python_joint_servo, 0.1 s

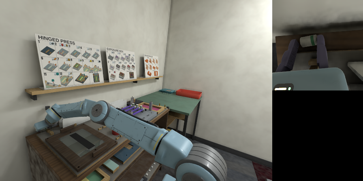R joints 4 78 35 35 -65 35 -165, 915 68 828, 72 3 -70, 9 -99 5, 41. Torso joints 458. Base. Camera 61 346 1254, 54 -81 -21, -82 -57 6
arm.servo_j([0.066, 1.358, 0.610, 0.611, -1.134, 0.608, -2.885])
arm.gripper.move(0.041)
torso.move(0.458)
base.move(0.000, 0.000, 0.000)

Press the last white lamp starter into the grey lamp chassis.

arm.servo_j([0.057, 1.372, 0.616, 0.582, -1.130, 0.617, -2.903])
